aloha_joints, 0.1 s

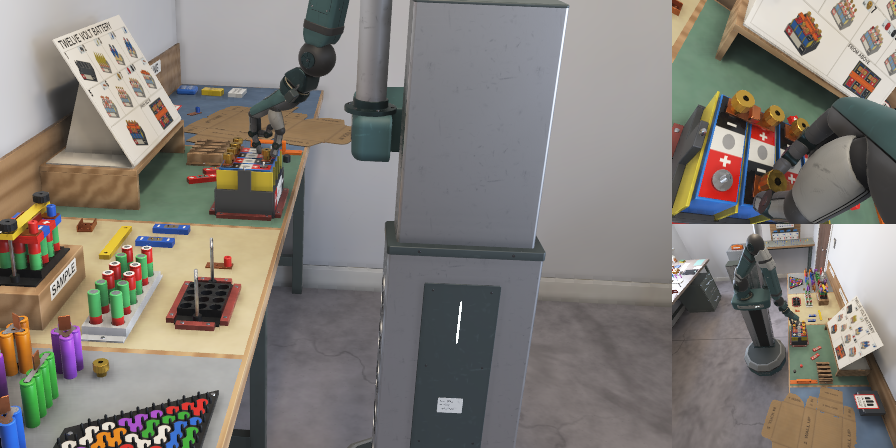R joints -62 31 137 -25 -1, 247 385 954, 1 -1 -100, 45 89 0, 12, tips 17 28 125, 15 65 126, 6 44 72. Torso joints 746. Base. Camera -1355 208 1431, 93 1 -37, 3 -100 4
[-1.085, 0.537, 2.398, -0.435, -0.017, 0.12, 0.017, 0.028, 0.125, 0.015, 0.065, 0.126, 0.006, 0.044, 0.072, 0.746, 0.000, 0.000, 0.000]

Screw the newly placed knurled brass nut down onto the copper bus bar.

[-1.085, 0.537, 2.398, -0.435, -0.017, 0.12, 0.006, 0.029, 0.125, 0.025, 0.064, 0.126, 0.006, 0.044, 0.071, 0.746, 0.000, 0.000, 0.000]
